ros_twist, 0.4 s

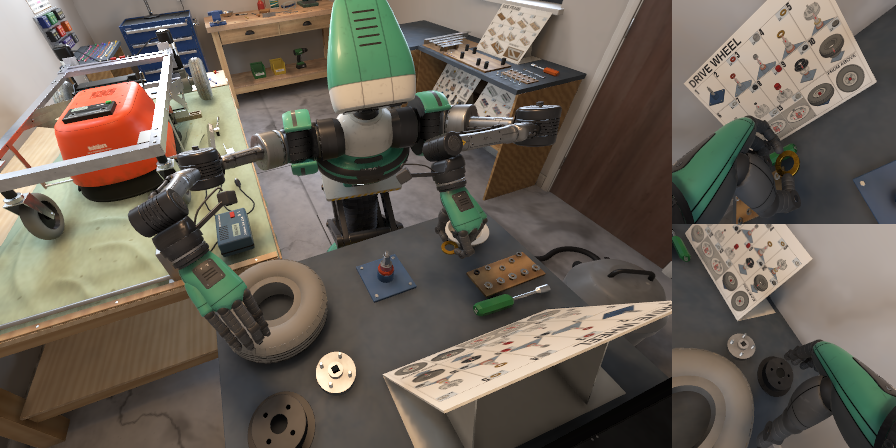R 629 -360 199, 0 0 -100, 79 61 0, 96, tips 15 -12 123, 21 106 124, 4 106 125, -13 107 122, -28 104 102. L 533 85 153, 1 -1 -100, -97 -23 0, 18, tips 17 -24 107, 17 -68 108, 6 -45 64, -10 -42 58, -21 -42 52. Base. Camera 959 -212 690, -72 8 -69, 17 98 -7

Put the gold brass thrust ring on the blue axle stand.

right_twist: {linear: {x: 0.000, y: 0.000, z: 0.000}, angular: {x: 0.00, y: 0.00, z: 0.00}}
right_gripper: {position: 0.096}
right_thumb: {thumb_x: 0.000, thumb_y: 0.000, thumb_z: 0.000}
right_index: {index_x: 0.000, index_y: 0.000, index_z: 0.000}
right_middle: {middle_x: 0.000, middle_y: 0.000, middle_z: 0.000}
right_ring: {ring_x: 0.000, ring_y: 0.000, ring_z: 0.000}
right_little: {little_x: 0.000, little_y: 0.000, little_z: 0.000}
left_twist: {linear: {x: -0.106, y: -0.205, z: -0.009}, angular: {x: 0.01, y: -0.01, z: -0.11}}
left_gripper: {position: 0.003}
left_thumb: {thumb_x: 0.000, thumb_y: 0.000, thumb_z: 0.000}
left_index: {index_x: 0.000, index_y: 0.000, index_z: 0.000}
left_middle: {middle_x: 0.000, middle_y: 0.000, middle_z: 0.000}
left_ring: {ring_x: 0.000, ring_y: 0.000, ring_z: 0.000}
left_little: {little_x: 0.000, little_y: 0.000, little_z: 0.000}
cmd_vel: {linear: {x: 0.000, y: 0.000}, angular: {z: 0.000}}
